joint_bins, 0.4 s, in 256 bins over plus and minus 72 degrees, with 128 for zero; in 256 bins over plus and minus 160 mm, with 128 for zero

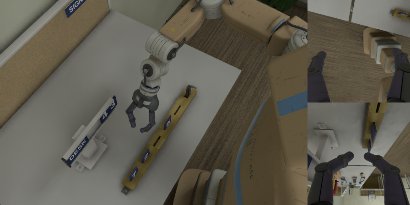R joints 90 33 -110 97 -40 4 -11, 431 -112 175, 12 50 -86, -97 26 2, 19, tips 0 -18 146, 0 18 147. L joints -24 146 47 103 -82 49 -127, 343 326 467, 0 0 -100, 0 -100 0, 126, tips 0 75 146, 0 -74 147. Torso joints 560. Base. Camera 249 274 1127, 14 -45 -88, -96 -28 -1

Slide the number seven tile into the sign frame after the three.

118 104 127 119 133 114 137 40 128 128 128 128 128 128 128 128 128 128 128 128 128 255 128 128 128 128 128 128 128 128 128 128
